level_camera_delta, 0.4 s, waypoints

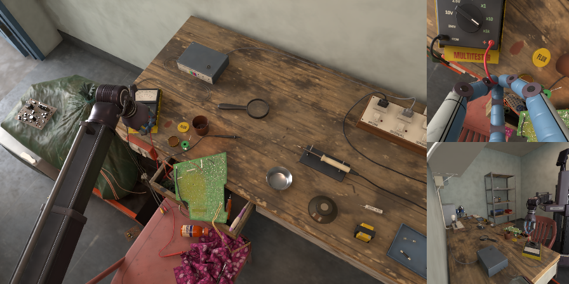R -319 979 585, 12 98 19, 89 -2 -45, 0, tips 0 -7 148, 7 5 148, -5 2 147. Camera 1059, -9 88 46, 100 10 0

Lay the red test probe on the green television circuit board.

R530498516495439485500t500509495i487492492m510494495
